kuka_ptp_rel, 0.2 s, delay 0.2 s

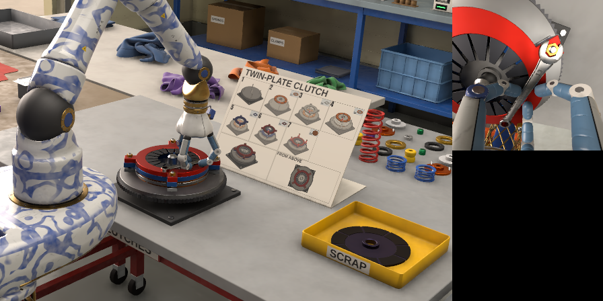R joints -19 36 -23 111 22 38 85, 492 0 101, -1 0 -100, -23 -97 1, 25, tips 0 -20 133, 18 10 132, -18 11 132. Torso joints 595. Base. Camera -734 -1134 822, 71 60 -37, 66 -75 6

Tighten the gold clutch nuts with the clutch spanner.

GRIP(18.1)
SET_index({index_x -3.2, index_y -1.7, index_z -0.6})
SET_middle({middle_x 2.4, middle_y -2.3, middle_z -0.6})
